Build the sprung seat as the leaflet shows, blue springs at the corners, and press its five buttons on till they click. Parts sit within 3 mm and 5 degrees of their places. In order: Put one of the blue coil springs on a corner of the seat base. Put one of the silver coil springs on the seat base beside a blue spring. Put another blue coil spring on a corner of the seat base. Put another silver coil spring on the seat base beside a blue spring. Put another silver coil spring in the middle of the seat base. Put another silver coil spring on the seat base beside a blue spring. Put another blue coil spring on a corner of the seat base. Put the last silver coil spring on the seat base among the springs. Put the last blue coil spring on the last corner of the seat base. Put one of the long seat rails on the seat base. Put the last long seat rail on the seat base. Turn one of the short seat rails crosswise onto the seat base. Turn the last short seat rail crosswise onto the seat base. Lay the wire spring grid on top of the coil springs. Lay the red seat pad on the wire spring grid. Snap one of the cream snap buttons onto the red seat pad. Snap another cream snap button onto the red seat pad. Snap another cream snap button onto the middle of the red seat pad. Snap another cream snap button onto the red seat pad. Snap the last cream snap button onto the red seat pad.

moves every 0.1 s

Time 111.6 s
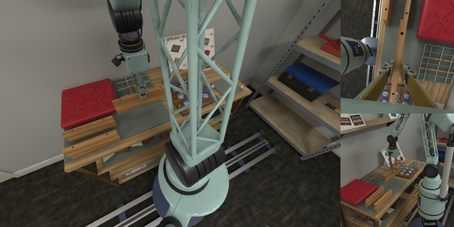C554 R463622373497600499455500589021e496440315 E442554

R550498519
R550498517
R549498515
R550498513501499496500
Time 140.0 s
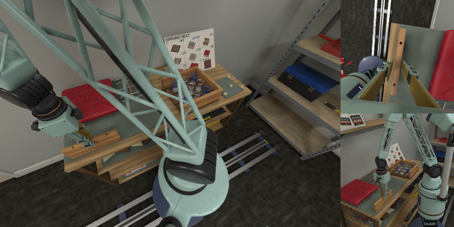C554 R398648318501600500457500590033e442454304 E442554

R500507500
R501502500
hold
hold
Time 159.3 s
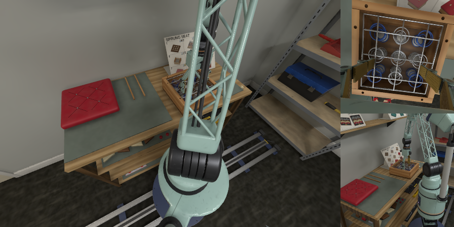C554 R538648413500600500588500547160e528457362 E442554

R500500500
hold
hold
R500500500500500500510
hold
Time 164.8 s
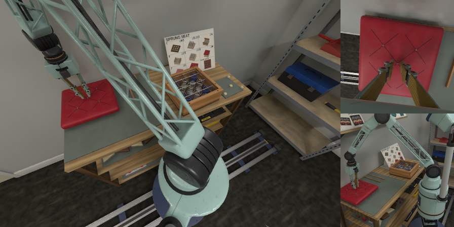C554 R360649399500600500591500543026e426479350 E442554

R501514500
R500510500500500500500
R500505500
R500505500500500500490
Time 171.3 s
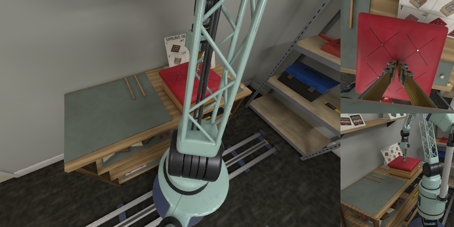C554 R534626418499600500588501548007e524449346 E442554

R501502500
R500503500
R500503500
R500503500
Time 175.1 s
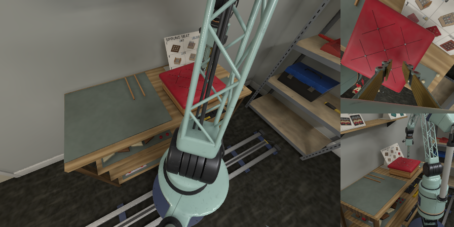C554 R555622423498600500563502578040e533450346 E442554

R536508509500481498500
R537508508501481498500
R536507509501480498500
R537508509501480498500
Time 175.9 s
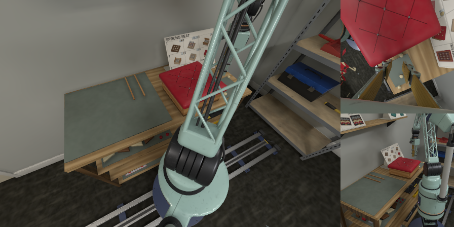C554 R587628430498600500509501600040e550458357 E442554

R537508508501481498500
R537508509501481498500
R536508509501481498500
R536509509501481498500
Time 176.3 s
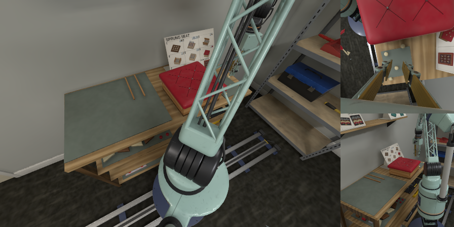C554 R602631434498600500480500598040e560463361 E442554

R535510509501482498500
R531515508501484498500
R524523506500487498500
R515536504501492498500
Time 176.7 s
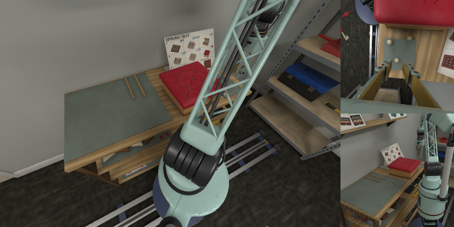C554 R614639437499600499459500591040e569470367 E442554

R507545502501496499500
R502545500
R500537500
R499524500
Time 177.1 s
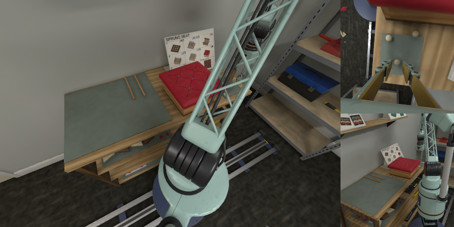C554 R616657437499600499457500590040e576479375 E442554

R500512500
hold
hold
R499500500
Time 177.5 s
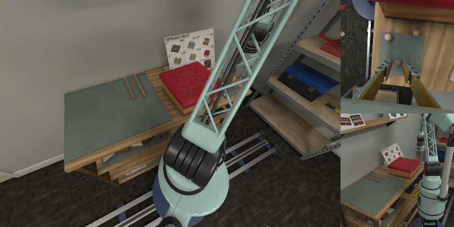C554 R616659437499600500457500590040e576481377 E442554

hold
hold
hold
R500502499
R499505499
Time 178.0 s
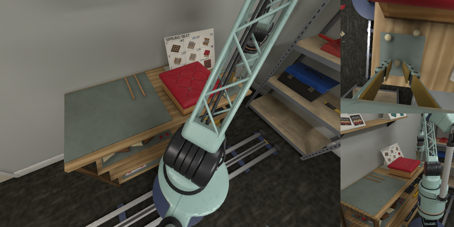C554 R616659437499600500457500590040e576481377 E442554

R499509499500500499500
R499512499
R499511500
R500507500
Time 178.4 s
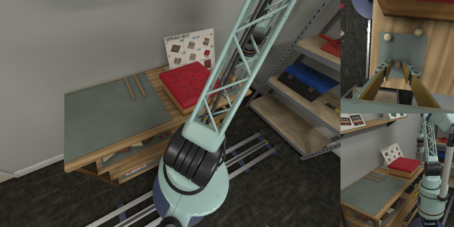C554 R615664437500600500457500590040e577483379 E442554

hold
hold
R500500501500500500474
hold
hold
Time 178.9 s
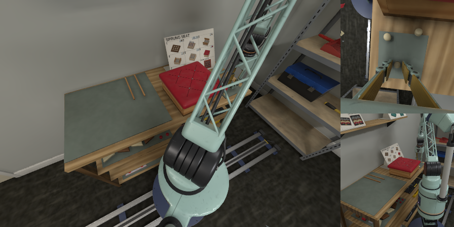C554 R615664437500600500457500590031e577483379 E442554

hold
hold
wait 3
R500497500
R500492500
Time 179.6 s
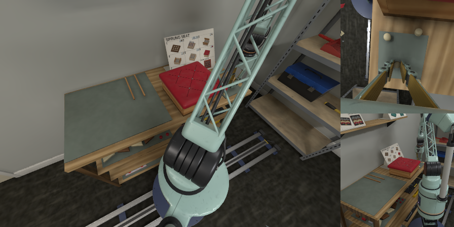C554 R615664437500600500457500590024e577483379 E442554

R500481500
R500469500
R500456500
R498450499
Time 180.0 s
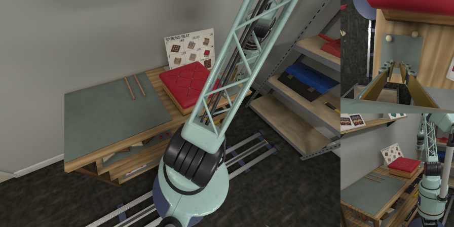C554 R615651437501600501457499590024e573476373 E442554

R492452499
R484458498
R471470497
R458480495
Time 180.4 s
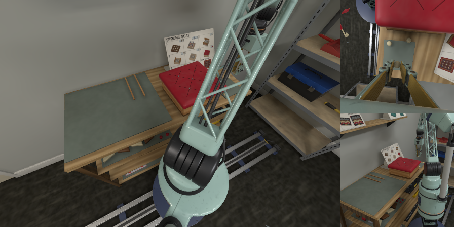C554 R608633436501600501457499590024e563466363 E442554

R450488494
R446490493
R445492493
R444492493
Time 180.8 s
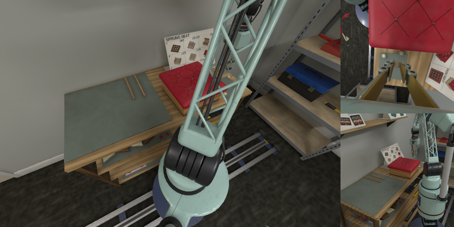C554 R589629434502600501457500590024e549459358 E442554

R445492493
R445492493
R444492493
R444492493
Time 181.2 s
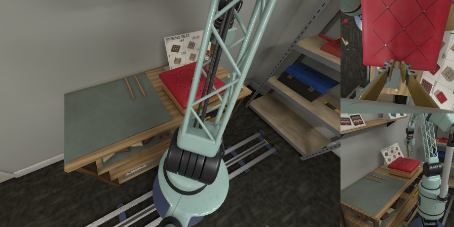C554 R565625431503600501457500590024e536454353 E442554

R445493493
R445493493
R445492493
R445492493
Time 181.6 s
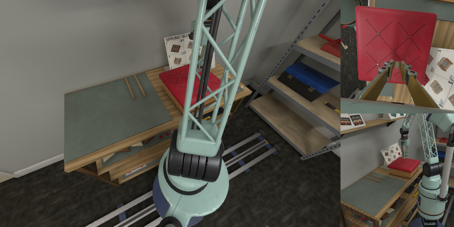C554 R539621428503600501457501591024e524450348 E442554

R446493493
R448495493
R457502494
R468510496
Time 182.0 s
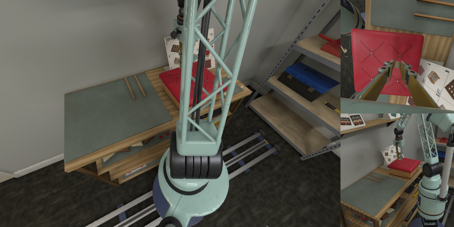C554 R518619426503600501457501590024e515448345 E442554

R482516498
R493518499
R498515500
R499508501
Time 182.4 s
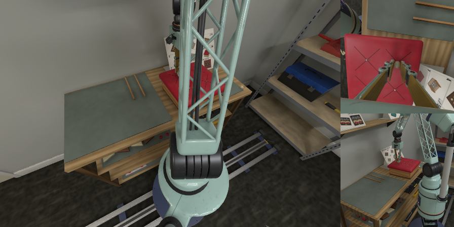C554 R513626425500600500457500590024e513450350 E442554

R500502500
hold
hold
R500503500
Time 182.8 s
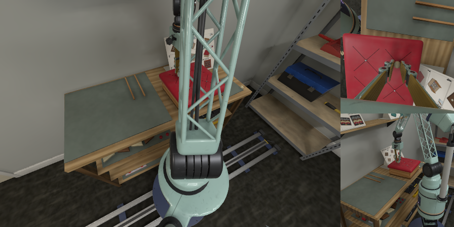C554 R513626425500600500457500590024e513450350 E442554

R499506500
R499507500
R500506500
R500505500
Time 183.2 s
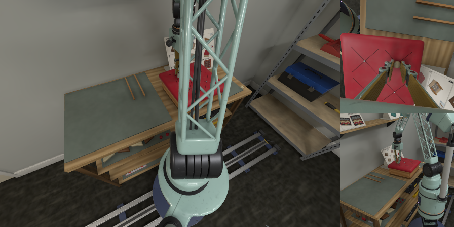C554 R512629425500600500457500590024e513451352 E442554

R500505500
R500504499
R500504499
hold
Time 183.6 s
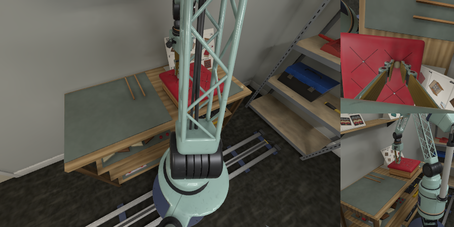C554 R512630425500600500457500590024e513452353 E442554

R500504500
R500503500
R500501500
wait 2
R500501500499500500515
hold
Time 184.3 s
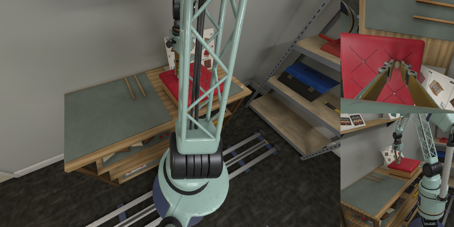C554 R512630425500600500457500590024e513452353 E442554

hold
hold
hold
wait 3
R500498500
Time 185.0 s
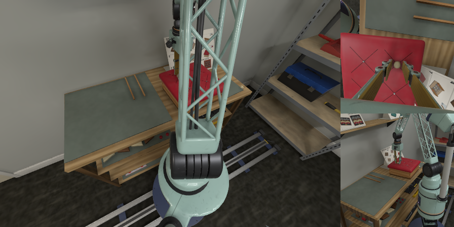C554 R512630425500600500457501590039e513452354 E442554

R501494500
R506487501
R514483502
R526485505500499500500
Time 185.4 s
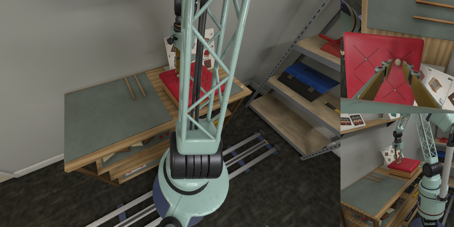C554 R515626425500600500457500590040e515450350 E442554

R538491507
R547497509500499500500
R552501509
R553502510500499499500
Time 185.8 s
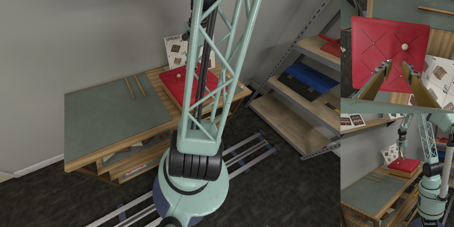C554 R534623429499600500456499590040e524451351 E442554

R554502510
R554502510500499498500
R553503510
R553503510500499497500
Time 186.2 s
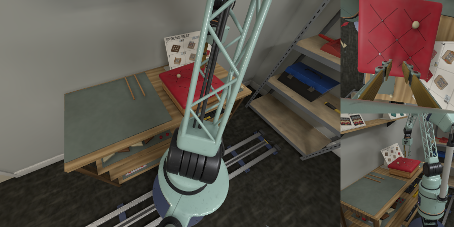C554 R557624433498600499455499589040e536454355 E442554

R552504509
R547509508500499497500
R539517508
R526530505501499498500
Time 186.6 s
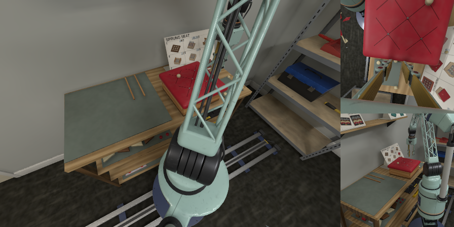C554 R577628436498600499453500588040e546459360 E442554

R514541502
R505550500
R500551501
R499546501
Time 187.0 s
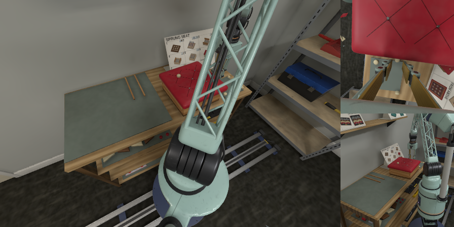C554 R581647436499600499453500588040e553468372 E442554

R499537500
R499523499
R499512500
R499504500
